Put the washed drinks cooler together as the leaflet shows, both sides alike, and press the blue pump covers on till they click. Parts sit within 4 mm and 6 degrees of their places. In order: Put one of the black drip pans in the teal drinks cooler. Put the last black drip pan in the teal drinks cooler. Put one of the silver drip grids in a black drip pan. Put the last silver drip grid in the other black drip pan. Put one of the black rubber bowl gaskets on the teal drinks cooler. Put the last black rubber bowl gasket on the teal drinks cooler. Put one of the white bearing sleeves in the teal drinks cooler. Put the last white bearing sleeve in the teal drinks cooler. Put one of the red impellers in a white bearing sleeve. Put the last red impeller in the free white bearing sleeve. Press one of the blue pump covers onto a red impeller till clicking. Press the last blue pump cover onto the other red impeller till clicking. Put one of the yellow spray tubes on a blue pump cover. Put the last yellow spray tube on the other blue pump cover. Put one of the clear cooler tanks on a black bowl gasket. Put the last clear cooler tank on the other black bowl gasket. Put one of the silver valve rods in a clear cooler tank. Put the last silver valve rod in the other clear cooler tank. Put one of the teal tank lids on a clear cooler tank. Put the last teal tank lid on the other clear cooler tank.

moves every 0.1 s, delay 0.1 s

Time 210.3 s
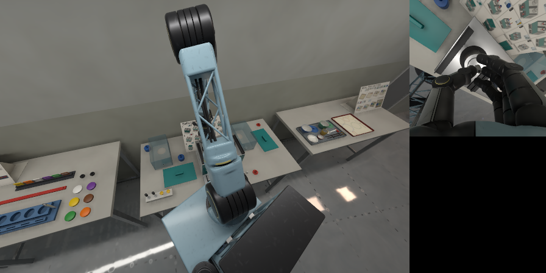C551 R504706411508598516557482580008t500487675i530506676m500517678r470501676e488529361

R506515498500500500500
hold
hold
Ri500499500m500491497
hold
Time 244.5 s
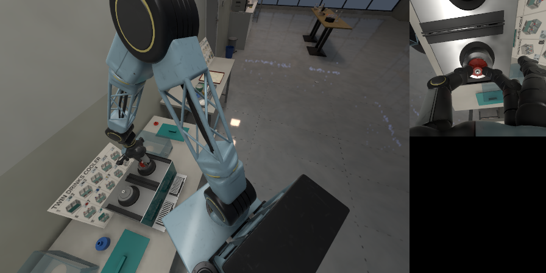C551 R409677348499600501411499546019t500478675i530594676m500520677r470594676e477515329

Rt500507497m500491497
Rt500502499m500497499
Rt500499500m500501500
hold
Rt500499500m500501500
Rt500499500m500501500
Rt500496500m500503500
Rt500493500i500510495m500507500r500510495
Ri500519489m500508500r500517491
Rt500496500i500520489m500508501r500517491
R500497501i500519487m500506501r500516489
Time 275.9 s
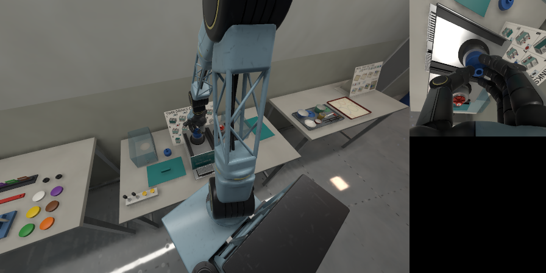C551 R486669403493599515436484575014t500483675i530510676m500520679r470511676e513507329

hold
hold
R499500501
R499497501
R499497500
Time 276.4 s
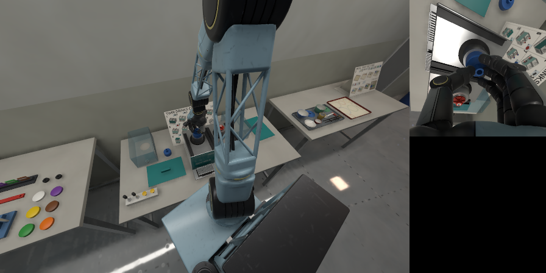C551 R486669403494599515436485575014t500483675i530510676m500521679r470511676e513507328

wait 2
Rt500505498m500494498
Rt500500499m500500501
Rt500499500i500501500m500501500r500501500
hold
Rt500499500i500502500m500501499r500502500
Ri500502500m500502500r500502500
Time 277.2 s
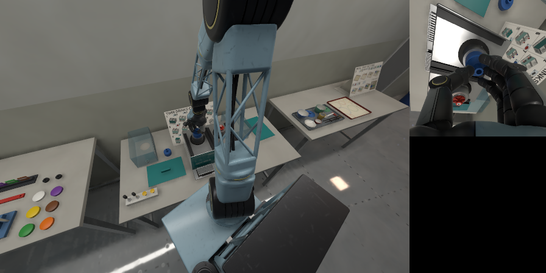C551 R486669403493599515436484575018t500481676i530511676m500522679r470512676e513507328

Rt500495499i500506500m500505499r500506500
Rt500490500i500512501m500507499r500511501
Rt500488500i500515502m500508499r500514501
Rt500492501i500512502m500504500r500511502
Rm500501500r500507501
Rm500499500
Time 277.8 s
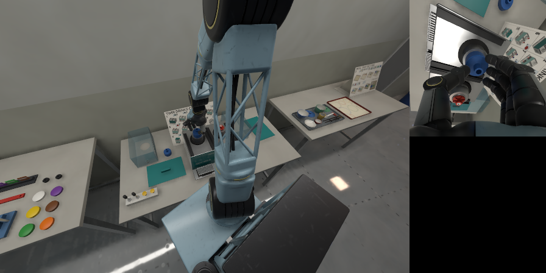C551 R486669403493599515436484575037t500470676i530525678m500530678r470525677e513507328

R499491500i500502500
R498476500r500501500
R485478500
R463499499499500501500
R448521500
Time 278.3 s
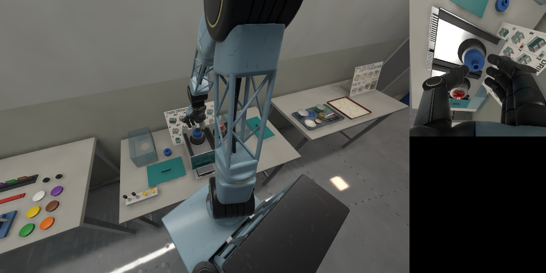C551 R483662403493599515436484575037t500469676i530529678m500529678r470529678e513505323

R447533502498500500500
R450538501
R451540502499500501500
R451542501
R452542501499500501500
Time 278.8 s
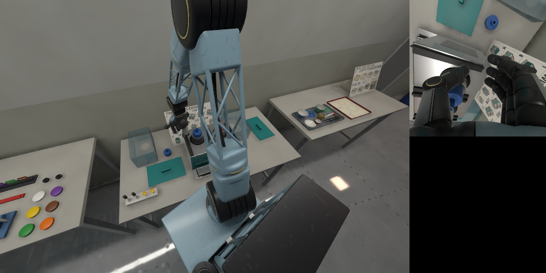C551 R456678403493599512436486576037t500469676i530529678m500529678r470529678e497514340

R452542502
R453543502500500501500
R456545502500500501500
R461548501500500501500
R470545501500500501500
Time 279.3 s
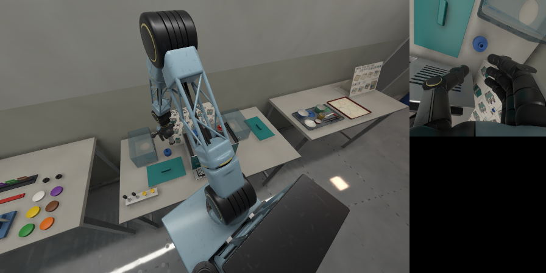C551 R430702404493599510437488576037t500469676i530529678m500529678r470529678e473531355

R483538501
R494525501
R500511500
hold
hold
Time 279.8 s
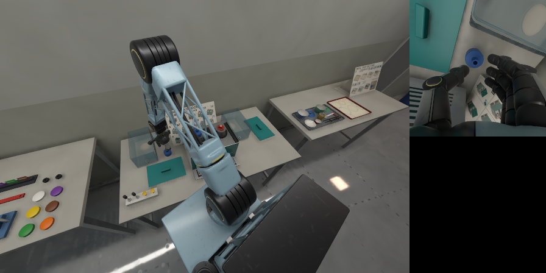C551 R422719404492599510437488576037t500469676i530529678m500529678r470529678e460545362

hold
hold
hold
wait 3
R501509501
R501519501
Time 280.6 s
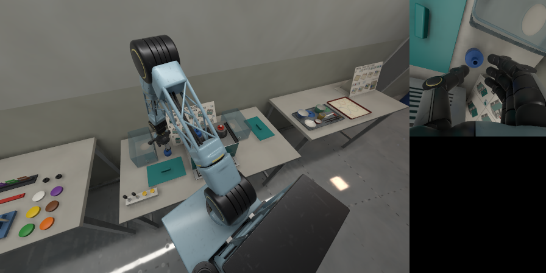C551 R422719405492599510437487576037t500469676i530529678m500529678r470529678e460544362

R501525501499500500500
R500524500
R501521500
R500516500
R500508500
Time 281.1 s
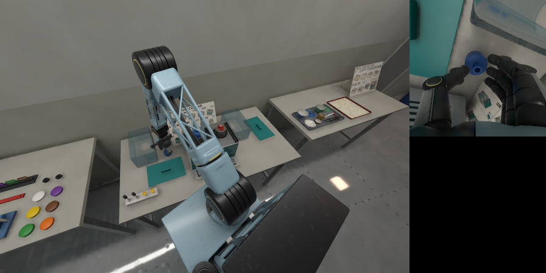C551 R422731405492599509437488577037t500469676i530529678m500529678r470529678e457553368

hold
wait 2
Rt500502500i500499500m500498500r500498500
Rt500506500i500495500m500494500r500495500
Rt500509500i500492500m500491500r500491500
Rt500511500i500489500m500489500r500489500
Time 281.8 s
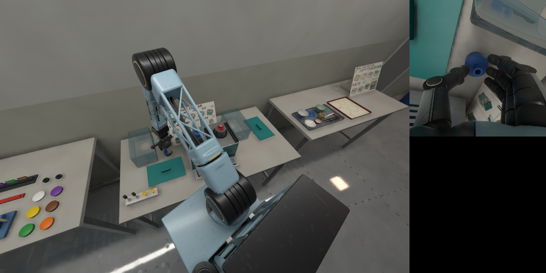C551 R422732405492599509437488577034t500471676i530528678m500527678r470527678e456555368

Rt500507500i500489500m500493500r500489500
Rt500503499i500500499m500498499r500500499
R500501500t500507497i500502499m500496498r500501499
Rt500511494i500501498m500493496r500500498
Rt500511495m500493497
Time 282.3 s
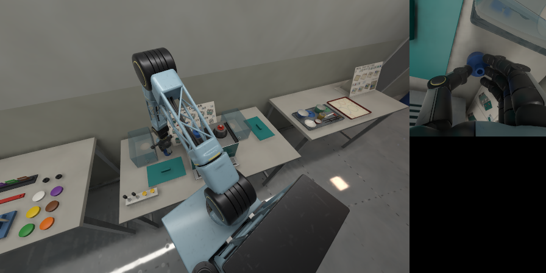C551 R422732405492599509437488577024t500477676i530519677m500523679r470518678e456555368

Rt500511496i500496499m500490497r500496499
hold
R500499500
R500496500m500491498
R500489500
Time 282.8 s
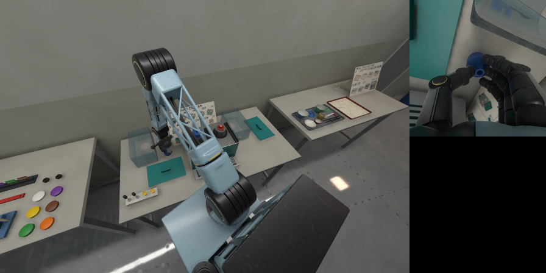C551 R422732405492599509437488577015t500483674i530516676m500522678r470515676e456555368

R500483500t500506498i500499500
R500481500r500499500
R500483500
R500490500m500490497
hold
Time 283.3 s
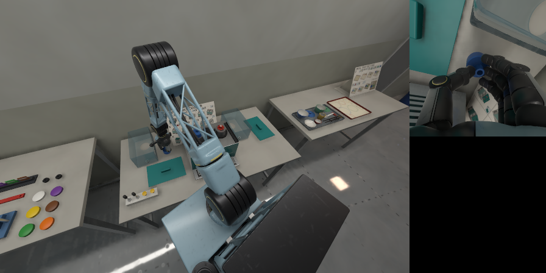C551 R422724405492599509437488577015t500484674i530515676m500522678r470514676e459549365

R500500500
hold
R501497501
R506486504
R512473507
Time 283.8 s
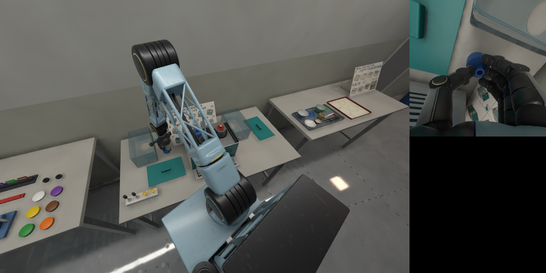C551 R422723405492599509437488577015t500484674i530515676m500522678r470514676e460548365

R518458511
R523450513e542467490
R524447514
R526447515
R528449515
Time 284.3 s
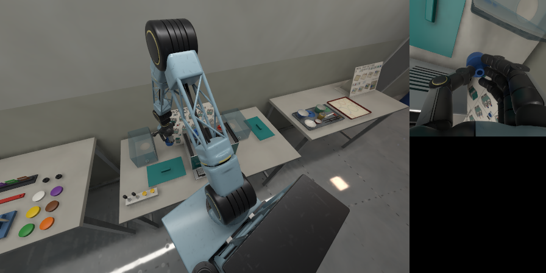C551 R432701411492599510437487576015t500484674i530515676m500522678r470514676e477533359

R531450514
R536453514
R541457514
R545463513500500499500
R550469511
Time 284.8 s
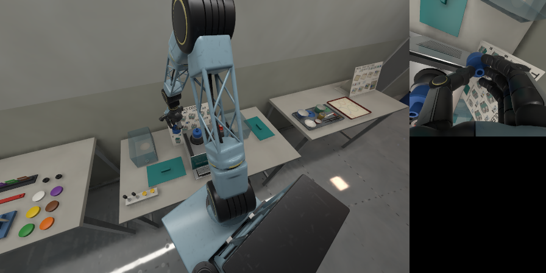C551 R450675418492599509437487576015t500484674i530515676m500522678r470514676e498518349

R553474508
R556477506
R558480504
R558483501
R558486498
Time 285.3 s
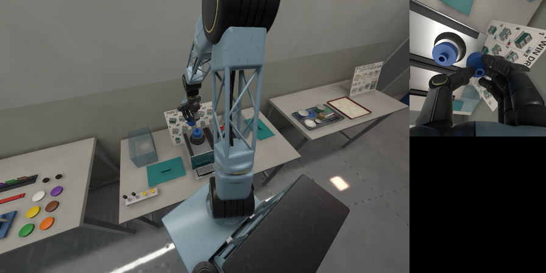C551 R479660422492599510437487576015t500484674i530515676m500522678r470514676e514511338

R559487496
R559488495
R559491494
R557499493500500499500
R552507493
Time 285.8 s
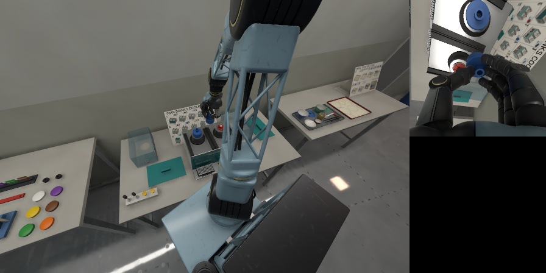C551 R514654420492599510437487576015t500484674i530515676m500522678r470514676e527507327

R535516496
R518521498
R506515499
hold
hold
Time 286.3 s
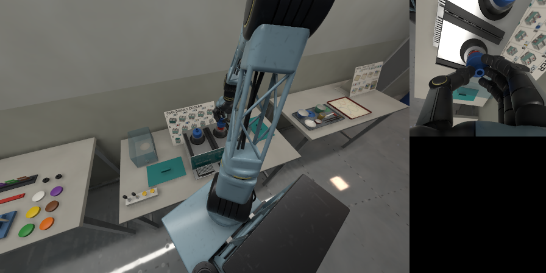C551 R528661418492599510436488576015t500484674i530515676m500522678r470514676e531508330

hold
R500501501
hold
hold
R499504499
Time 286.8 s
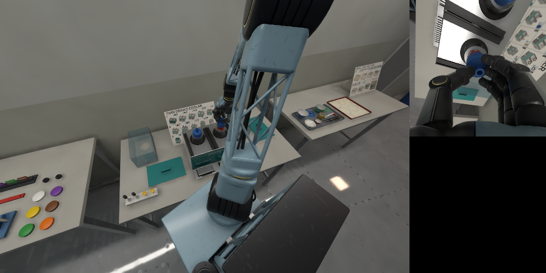C551 R527661418492599510436488576015t500484674i530515676m500522678r470514676e530508331

R499509499
R499510499499500500500m500489496
R499509500
R500508500
R500509500
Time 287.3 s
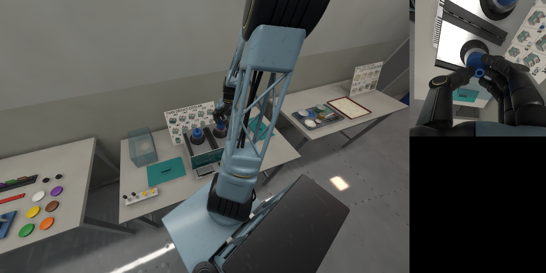C551 R527665418493599509437488576015t500483674i530515676m500521678r470514676e531510335

R500509500
R500509500
R500508500
R500508500
R499506500
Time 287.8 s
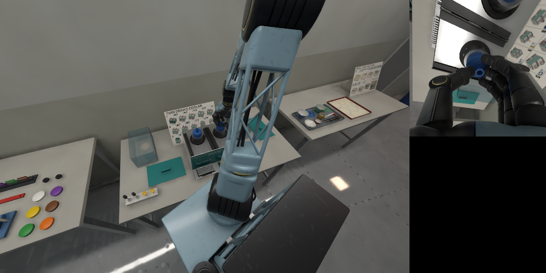C551 R527670418493599509437488576015t500484674i530515676m500521678r470514676e532511338

R499505500t500505499
hold
hold
R499501500
R499497500
hold
